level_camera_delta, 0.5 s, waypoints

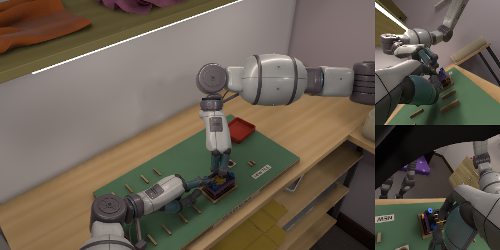R 69 719 696, 0 100 0, -1 0 -100, 13, tips 25 34 133, 26 80 135, 8 55 93. L -21 776 618, 48 79 38, -61 61 -51, 0, tips 44 -96 117, 40 -137 149, 7 -50 80. Base. Camera 799, -2 63 78, 100 3 0

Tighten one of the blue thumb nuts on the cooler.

R502515502500499500497t500502500i501499500m500500499 L502511500497500505500t500500500i499521506m500500500 B500500500
